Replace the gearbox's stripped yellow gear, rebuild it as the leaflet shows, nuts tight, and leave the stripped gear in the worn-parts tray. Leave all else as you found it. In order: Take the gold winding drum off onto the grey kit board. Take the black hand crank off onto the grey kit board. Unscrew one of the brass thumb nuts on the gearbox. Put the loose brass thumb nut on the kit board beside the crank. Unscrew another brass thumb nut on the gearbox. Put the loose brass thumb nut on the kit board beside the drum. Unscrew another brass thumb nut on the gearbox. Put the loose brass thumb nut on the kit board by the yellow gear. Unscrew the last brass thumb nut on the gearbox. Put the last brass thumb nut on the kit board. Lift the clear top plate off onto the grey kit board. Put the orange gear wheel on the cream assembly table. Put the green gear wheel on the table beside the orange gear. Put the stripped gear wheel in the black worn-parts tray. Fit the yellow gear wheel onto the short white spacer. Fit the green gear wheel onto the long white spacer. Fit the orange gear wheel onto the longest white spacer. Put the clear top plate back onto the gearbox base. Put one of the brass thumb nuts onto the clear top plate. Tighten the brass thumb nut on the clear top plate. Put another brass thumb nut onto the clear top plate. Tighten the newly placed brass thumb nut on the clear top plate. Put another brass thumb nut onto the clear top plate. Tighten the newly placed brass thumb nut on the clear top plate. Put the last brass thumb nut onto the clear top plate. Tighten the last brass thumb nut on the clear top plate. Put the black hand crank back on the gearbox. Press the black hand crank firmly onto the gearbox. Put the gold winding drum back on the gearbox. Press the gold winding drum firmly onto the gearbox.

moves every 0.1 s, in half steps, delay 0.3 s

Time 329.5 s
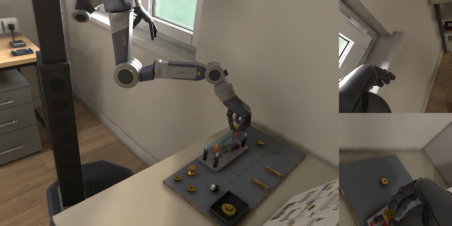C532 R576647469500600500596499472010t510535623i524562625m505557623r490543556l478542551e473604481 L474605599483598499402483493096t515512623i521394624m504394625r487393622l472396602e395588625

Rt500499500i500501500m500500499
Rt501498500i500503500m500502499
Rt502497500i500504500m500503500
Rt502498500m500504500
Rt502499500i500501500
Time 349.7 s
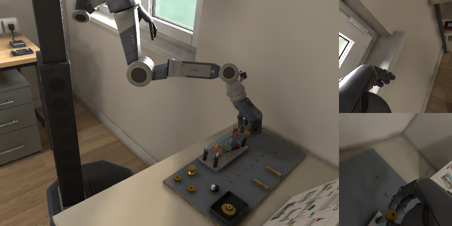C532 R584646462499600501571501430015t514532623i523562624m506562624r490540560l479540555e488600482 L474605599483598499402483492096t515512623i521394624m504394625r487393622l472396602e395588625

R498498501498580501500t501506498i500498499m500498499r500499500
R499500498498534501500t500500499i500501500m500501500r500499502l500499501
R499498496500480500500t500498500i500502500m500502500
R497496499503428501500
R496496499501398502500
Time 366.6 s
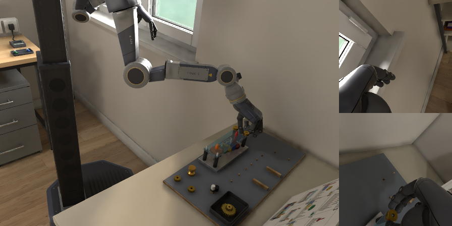C532 R584646462500600500592500460016t515532624i524563625m507563625r490540564l479539558e482602476 L474605599483598499402483493096t515512623i521394624m504394625r487393622l472396602e394588624

R502494499500598500500m500496499l500500498
R500496500500606500500r500500497l500500498
R499496498498608501500t503513496r500501497l500501498
R497496499498610501500l500501498
R497496499498586501500t502507498i500497499m500498499r500500499l500500499
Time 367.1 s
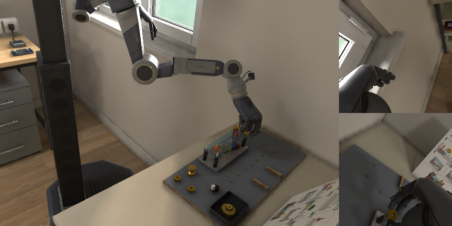C532 R584646462500600501549501413014t513533624i523562625m506562625r490540559l479540554e492599483 L474605599483598498402483493096t515512623i521394624m504394625r487393622l472396602e394588624

R497498499498540501500t499500500i499500500m499500500r500499502l500499501
R497498499500484500500t500498500i500502500m500501500
R497496499500432500500t500497500i500503500m500503500
R496496499500402500500
R497496499500392500500i500501500
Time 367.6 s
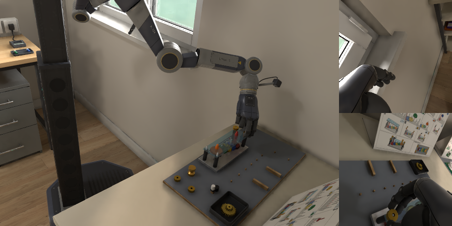C532 R584647462500600500499500400017t513531624i523563625m505563625r491540559l478540553e505591486 L475605599483598499402483493096t515512623i521394624m504394625r487393622l472396602e394588624

R501498497500392500500t501498500r500500502l500500502
R501498497499394498500l500500503e443518461
R501500497501416497500t502503500i500497500m501496500r500500506l501499506e463508456
R497502499501458497500
R496502501t501502500i500501500m500501500
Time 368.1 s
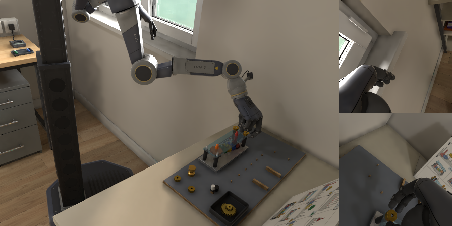C532 R584646462499600500583501444022t514528624i523565625m506565625r491540561l478540555e484601479 L474605599483598499402483492096t515512623i521394624m504394625r487393622l472396602e394588624

Rt501505499i500501500m500500499r499500500l500501500
R500500500500522500500t501510497i499498499m500498498r500500497l500500498
R501498497501564502500t501513496i499495499m500495498r500500497l501500497e528496530
R501496497502594499500r500500497l501500497
R501494502499606498500t502512497i500495499r500500497
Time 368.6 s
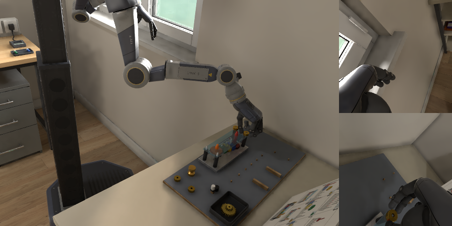C532 R584646462500600500589500455017t515531624i523564625m506563624r490540564l479539559e482602477 L474605599483598499402483493096t515512623i521394624m504394625r487393622l472396602e394588624

R500494500498610501500m500496499r500500497l500500498
R500496500498610501500r500500497l500500498
R498496501498592501500t502507498i499497499m500497499r500500499l500500499
R499496498500548500500t500501500i499500500m500499500r500500501l500500501
R499498498500498500500t500499500i500502500m500501500
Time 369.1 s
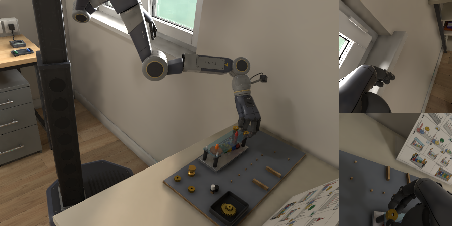C532 R584647462500600501513501401014t513533624i524562625m506562624r490540560l479539555e501594485 L474605599483598499402483493096t515512623i521394624m504394625r487393622l472396602e395588624

R497498499500442500500t500499500i500502500m500502500
R496496499500404500500
R497494499500394500500
R501496497500394500500
R501502497499394498500m500499500e439520467
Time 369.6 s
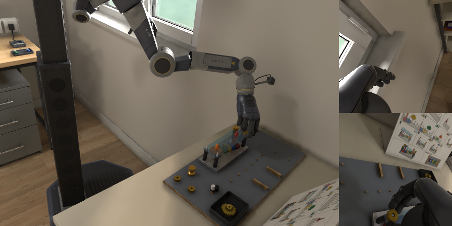C532 R584646462499600501532501405019t513531624i524565625m507564624r491540561l479539555e496597484 L474605599483598498402483493096t515512623i521394624m504394625r487393622l472396602e394588624

R499504498501408497500e456510456
R497502499501450497500
hold
R499500498500498500500t500501499
hold
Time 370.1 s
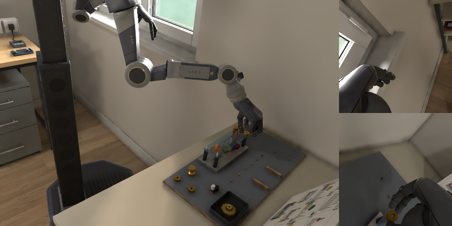C532 R584646462500600500592500460019t513530624i523565625m506564624r491540561l479539556e482602477 L474605599483598499402483493096t515512623i521394624m504394625r487393622l472396602e394588624

Rt500502499
Rt502499500i500497500m500498501r500500505l500500504
R497500499t502503500i500499500m500500501
R497500499t502509498i500497499m500498499r499501501l500500501
R497500499500502500500t502513497i499496499m499496498r500500497l501500497
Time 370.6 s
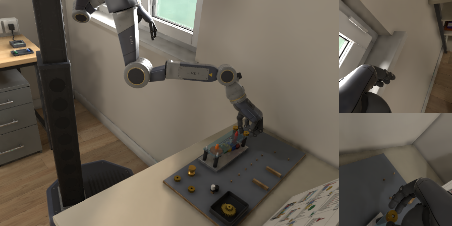C532 R584646462500600500592500461019t514529623i523564625m506563624r491540562l479539556e482602476 L474605599483598498402483493096t515512623i521394624m504394625r487393622l472396602e395588624

R499498498500516500500r500500497l501501497
R501496497500554500500t501512497i499496499m500496499r500500497l501501497e523496528
R501496497500588500500i500495499m500496499r500500497l500501498
R500496500500604500500t501512497l500500498
R500496500500608500500r500501497l500500498
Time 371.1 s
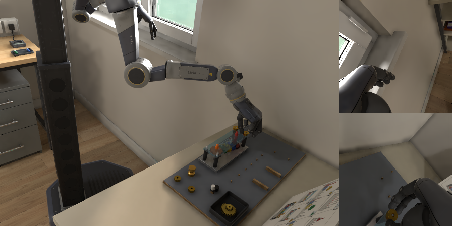C532 R584646462499600500583501444015t515532623i523562625m506561624r490540562l479540556e484602479 L474605599483598499402483492096t515512623i521394624m504394625r487393622l472396602e394588624

R500496500500610500500t502512496i499495498m500495498l500501498
R498496501498600501500t502509498i499496499m500496499r500500499l500500499
R497498499498558501500t501503500i500499500m500499500r500499501l500500501
R499498498498508501500t500499500i500501500m500501500
R497498499500452500500t500498500i500503500m500502500
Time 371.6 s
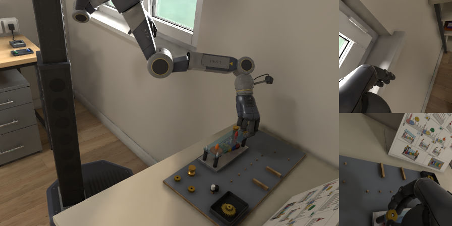C532 R584646462500600501500501400014t514532624i524562625m506561624r490541558l479541553e505591486 L474605599483598499402483493096t515512623i521394624m504394625r487393622l472396602e394588624

R496498499500410500500m500502500
R497496499500394500500
R499496498500392500500
R501498497499394498500t501499500m500501500r500500502l500500501e436522466
R501500497501402497500t502502500i500497500m500498500r500501507l500499506e454510451
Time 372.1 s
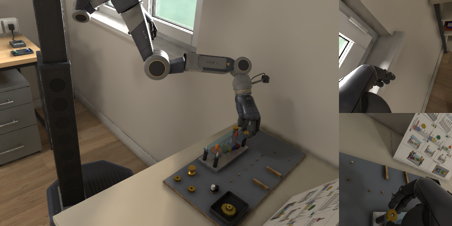C532 R584646462499600500547501412019t513530624i524565625m506564625r491540559l478540554e492599483 L474605599483598499402483493096t515512623i521394624m504394625r487393622l472396602e394588624

R499502498501440497500t502503500i499500500m500499500
R498502501t501508498i499498499m500497499r499501502l501499502
Rt501513496i499497499m500496498r499500497l501500497
R500500500500510500500t501514496i500496499m500495498r500500497l501500497
R501498497500546500500i500496499r500500497l501500497e518498521
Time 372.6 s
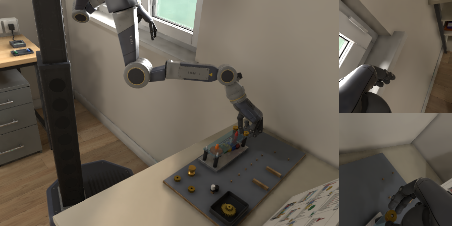C532 R584646462500600500592500461018t515530624i523564625m506563625r490540565l478539559e482602476 L474605599483598499402483493096t515512623i521394624m504394625r487393622l472396602e394588624

R501496497502584499500r500500497l501501498
R501496497500602500500l500500498
R499496498500608500500r500500497l500500498
R499496498500612500500t503511497l500500498
R498498501498606501500t502509497
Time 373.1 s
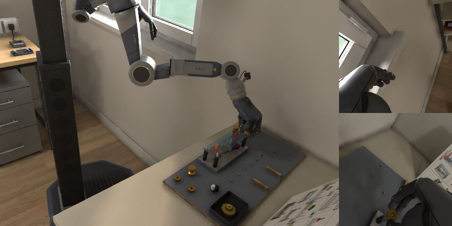C532 R584646462500600501560501420014t514533624i524562624m506562624r490540560l479540555e489600481 L474605599483598499402483492096t515512623i521394624m504394625r487393622l472396602e395588624

R497498499498568501500t501503499i500499500m500499500r500500501l500500501
R499498496498520501500t500499500i500501500m500501500
R497498497500464500500t500498500i500502500m500502500
R496498499500416500500
R497496499500396500500i500501500
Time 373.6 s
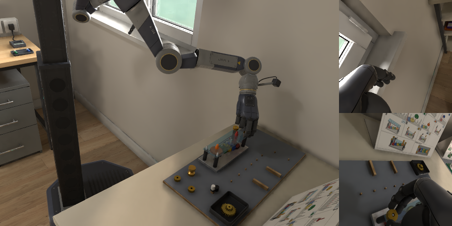C532 R584647462500600500494500400016t514531624i524563624m506563625r490540559l478540554e507590486 L475605599483598499402483493096t515512623i521394624m504394625r487393622l472396602e394588624

R499494498500392500500i500499500
R501498497500392500500
R499502498499398498500e450514463
R499502498501432497500
R499500498501474497500
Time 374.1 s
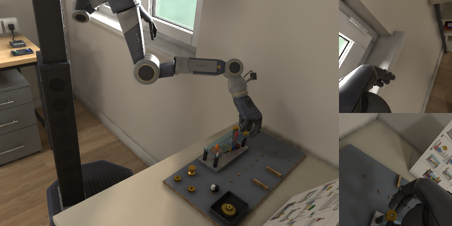C532 R584646462499600500576501435019t514530624i524564624m506564624r490540560l478540554e486601480 L474605599483598499402483492096t515512623i521394624m504394625r487393622l472396602e394588624

hold
hold
hold
Rt501502500
R497500499t501499501i500498501m500497501r500500506l500499505
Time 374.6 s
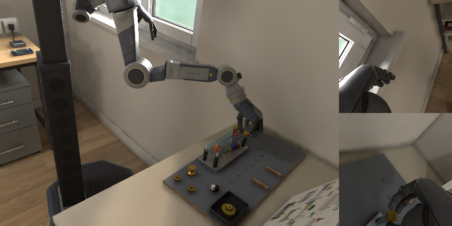C532 R584646462500600500592500461019t514529624i524563624m506564624r490540560l478540554e482602476 L474605599483598499402483493096t515512623i521394624m504394625r487393622l472396602e395588624

R497502499
Ri500497501m500496501
R498500501500502500500t501507499i499499500m500498499
Rt502514496i499496498m500496497r500501498l501501498
Rt502519494i499493497m500494496r500500497
R497498499500516500500t502517495l501501497
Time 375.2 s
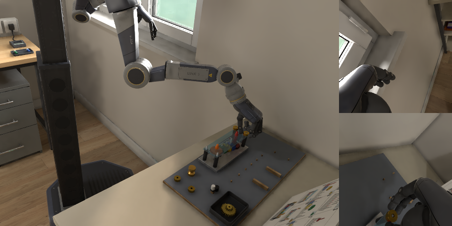C532 R584647462500600500592500460017t515529625i524561626m506561626r490540566l478539559e482602476 L474605599483598499402483493096t515512623i521394624m504394625r487393622l472396602e395588624

R499496498500550500500i499492497m500493497r500500497l501500498e520494501
R501496497500578500500r500500497l500500498
R499498498500588500500l500500498
R499498498500574500500i498494498r500500497l500500498
R497498499500540500500
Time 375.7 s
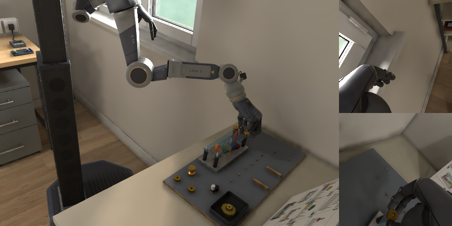C532 R584647462500600500573501432014t513532624i524560624m507561624r490540561l479540555e486601477 L474605599483598499402483492096t515512623i521394624m504394625r487393622l472396602e394588624

R497498499t506516495m499492497r500501497l500501498
R497498499500502500500
hold
Rt507516495r499501499l500501499
R497498499500506500500
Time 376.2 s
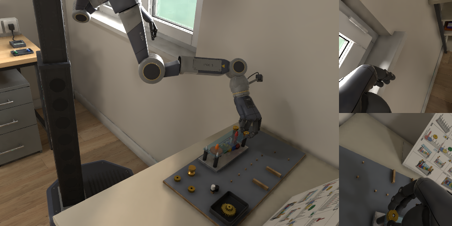C532 R584647462500600501545500411014t512532624i523560624m506562625r491541558l479540552e493598479 L474605599483598499402483493096t515512623i521394624m504394625r487393622l472396602e394588624

R497498499500520500500
R497498499500532500500r500501499l500501499
R497498499500536500500
R497498499500532500500
hold
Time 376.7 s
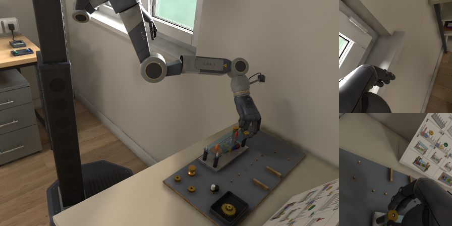C532 R584647462500600500533500406014t513532624i523561625m506561624r490542557l478542551e496597480 L474605599483598499402483493096t515512623i521394624m504394625r487393622l472396602e394588624

R497498499500504500500
hold
Rt508516495i499493498m500494498r500501500
R499498498500506500500
R499498498500522500500
R499498498500532500500
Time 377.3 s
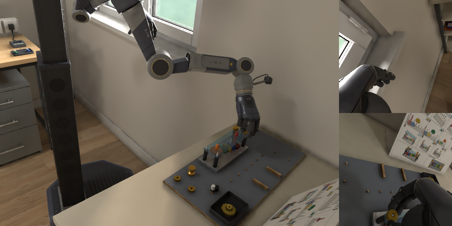C532 R584647462500600500519500402013t513532624i524561625m506561624r490543556l478542551e499595482 L474605599483598499402483493096t515512623i521394624m504394625r487393622l472396602e394588624

R499498498500536500500
R499498498500532500500
hold
R497498499500506500500
Rt509517495i498493498
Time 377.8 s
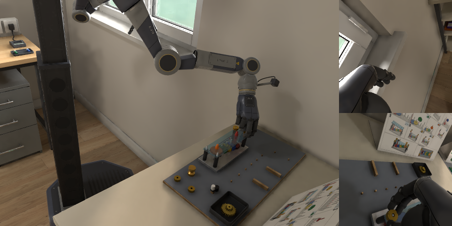C532 R584647462500600500493500400013t513532624i524561625m506561625r490543556l478542551e507590484 L474605599483598498402483493096t515512623i521394624m504394625r487393622l472396602e394588624

hold
R499498498
Rt508514496i498493498m500495498
Rt503506498i499497499m500498499
R499498498499496498500t500499500i501500500m500501500
R499498498500460500500t500498500i500502500m500502500
R500496500500418500500t500497500i500503500m500503500
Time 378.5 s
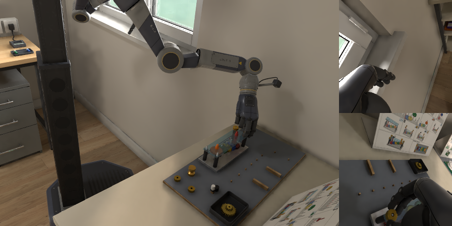C532 R584647462500600500491500400014t513532624i524562625m506560625r490543556l478542551e508589484 L474605599483598498402483493096t515512623i521394624m504394625r487393622l472396602e394588624

R498496501502398499500i500504500m500503500
R497496499502392499500i500502500
R499498498499392498500t501499500m500502500r500499501l500499501e427526469
R499500498499396498500t502502500i499499500m500499500r500498508l501498506e447512453
R497502499499430498500t502505500i500495500m500496500r500497510l501497509
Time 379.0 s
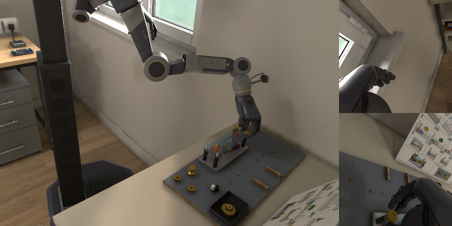C532 R584646462499600501551501414021t513528624i524565625m506564625r490543556l478542551e489600479 L474605599483598499402483493096t515512623i521394624m504394625r487393622l472396602e394588624

R496504501502472499500e487500483
Rt501501500i500501500m500501500
Rt501505498i499500499m500499499r500501500l501500500
R498502501500502500500t502512496i499496498m500496498r500500497l500500497
R498500501500504500500t502516495i499493498m500493498l501500497
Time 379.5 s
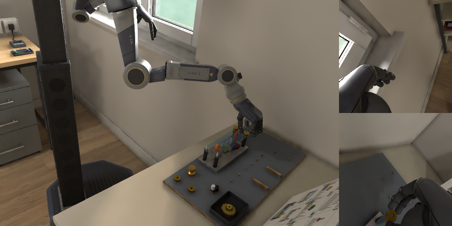C532 R584646462500600500592500461017t514530624i524562625m506562625r490540566l479539559e482601472 L474605599483598499402483493096t515512623i521394624m504394625r487393622l472396602e394588624

R499498498500530500500m500494498r500500497
R501496497500564500500m500493498r500500497l501501497
R501496497500584500500i499494498r500500497
R500498500499588498500t505515495r500500497
R500498500497562499500m499494497r500500497l500500498
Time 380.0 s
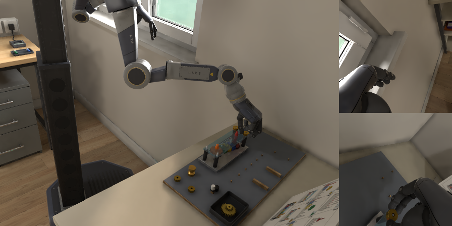C532 R584647462499600500584501446014t513532623i524562625m506562625r490540563l479539557e484601474 L474605599483598499402483493096t515512623i521394624m504394625r487393622l472396602e394588624

R497498499498526501500
R497498497500508500500t507515496m499492496r500501497l500500498
hold
hold
R499498498500510500500t508514496r499501499l500501499
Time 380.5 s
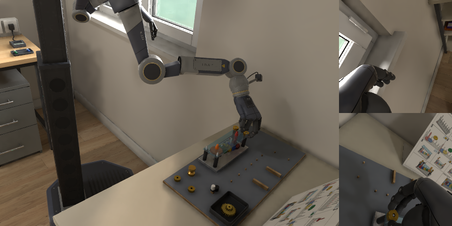C532 R584647462500600500546500411013t511533623i524561624m506562625r491540558l479540553e493598477 L474605599483598498402483493096t515512623i521394624m504394625r487393622l472396602e394588624

R499498498500526500500
R499498498500536500500
R499498498500536500500t509515496m500494498r500502499l500501499
R500498500500526500500
hold
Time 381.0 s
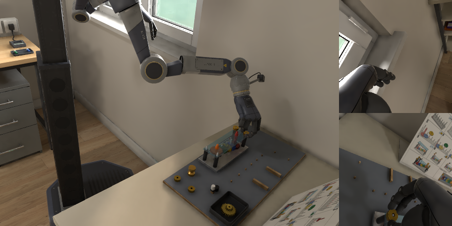C532 R584647462500600500534500406013t512533623i524561624m506560624r490541556l479541551e497596478 L474605599483598499402483493096t515512623i521394624m504394625r487393622l472396602e394588624

Rt510515495i498493498m500496498
hold
Rt509514495
Rt504506498i499497499m500498499
Rt497500500i501500500m500500501
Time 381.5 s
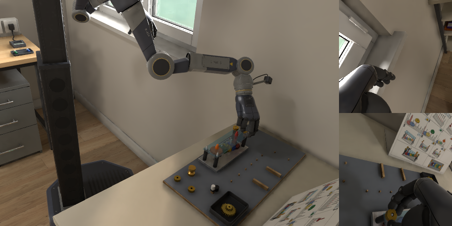C532 R584647462500600500519500402013t512533624i524562625m506560624r490543556l478542551e500594479 L474605599483598499402483493096t515512623i521394624m504394625r487393622l472396602e394588624

Rt496499500i501502500m500501500
Rt498498500i500503500m500503500
Ri500503500
Ri499500500
Ri500499500
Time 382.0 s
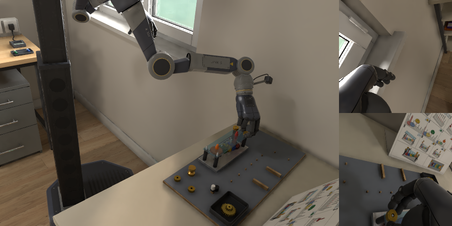C532 R584647462500600500519500402018t512530624i524564625m506562624r490543556l478542551e500594479 L474605599483598499402483493096t515512623i521394624m504394625r487393622l472396602e394588624

hold
R497488499
R497472499t500499500i500501500
R483466489500496500500t500497500m500501500r500499501l500500501e484508487
R463466473500492500500t501497500i500502500m500502500r500498504l500498504
R442478457500488500500t502498501i500502501m500503501l501497504
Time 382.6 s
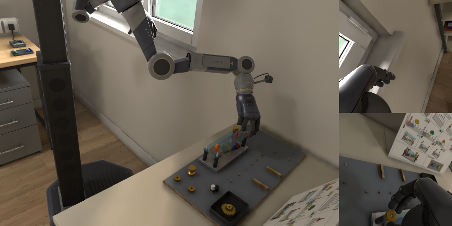C532 R584644462500600500519500402019t512530624i524564625m506564624r490543556l478542551e500594479 L474605599483598499402483493096t515512623i521394624m504394625r487393622l472396602e394588624

R424490445500486500500r500498507l500499504
R416498439500484500500t502500501m501501501r500499505l500500502
R416500439500482500500t501500500i500501500r500500504l500500502
R416500439500482500500r500500502
R416500439500482500500r500500502l500500502
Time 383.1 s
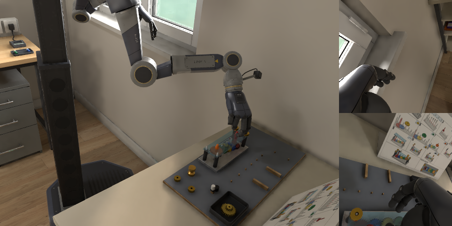C532 R568639450500600500531500405025t514527625i524567626m506567625r490540563l478540555e481602476 L474605599483598499402483493096t515512623i521394624m504394625r487393622l472396602e394588624

R416500439500482500500r500500502
R416500439500480500500t501500500l501500502
R416500439498480501500
R416500439498480501500
R416504439500480500500l500500501
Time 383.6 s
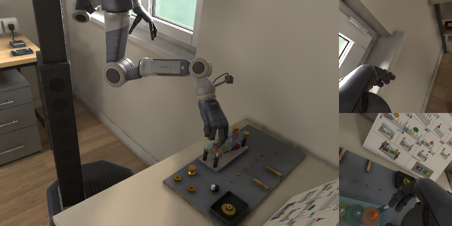C532 R544639433500600501547501412025t514527625i524567625m507567625r490540566l478540558e461606485 L474605599483598499402483493096t515512623i521394624m504394625r487393622l472396602e395588624

R419512440500482500500
R435538451498484501500
R456568467500484500500
R475572484500484500500
R490560495498486501500m500501500
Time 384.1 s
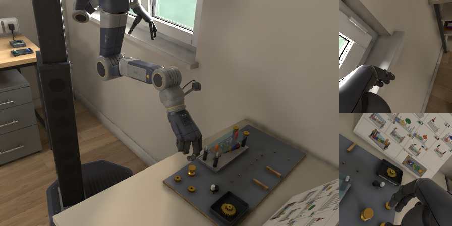C532 R523643417500600500562500422026t515527625i524567625m507567625r490540566l479540559e455605494 L474605599483598499402483493096t515512623i521394624m504394625r487393622l472396602e395588624

R497540499498490501500
R500520500500494500500
R500508500
hold
hold
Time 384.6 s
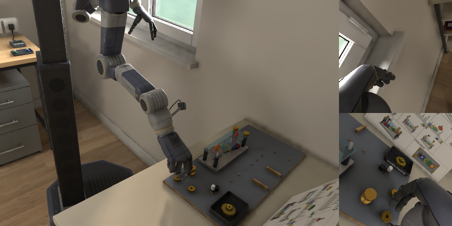C532 R520657415500600500571500429026t515527625i524567625m507568625r490540566l479540559e455605495 L474605599483598499402483493096t515512623i521394624m504394625r487393622l472396602e395588624

hold
R497500499
R497504499
R499514498
R501522497
R499520498
R499512498
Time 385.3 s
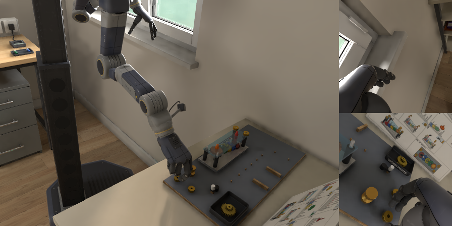C532 R520658415500600500571501429026t515527625i524567625m507568625r490540566l479540559e455605494 L474605599483598499402483493096t515512623i521394624m504394625r487393622l472396602e395588624

R499504498499500498500
hold
hold
Rt500506500i499494500m500495500
hold
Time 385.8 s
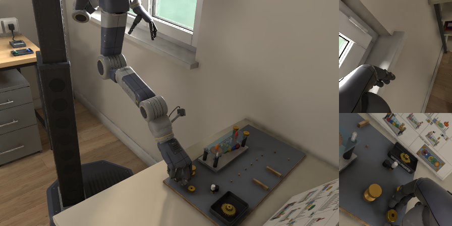C532 R520662415500600500571500429026t515527625i524567625m507568625r490540566l479540559e455605494 L474605599483598499402483493096t515512623i521394624m504394625r487393622l472396602e395588624

Ri500494500m500495500
Rt500503500i500494500m500494500
Rt500500499i500499500m500494500
Rt500505499i499497499m500498499
Rt501512497i499496498m499498498r500500498l500500498
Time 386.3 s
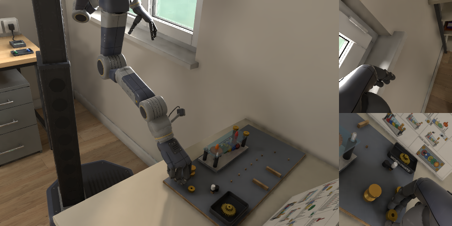C532 R520662415500600500571500429016t515531625i524562626m507562626r490540566l479540559e455605494 L474605599483598499402483493096t515512623i521394624m504394625r487393622l472396602e395588624

Rt501515496i499495498m499497497r500500497
R498496501t501512497l501500497
R498480501t501511497i499493498m500495498r500500497
R500462500t501511497m500494498r500500497l501501498
R500440500r500500497l500500498
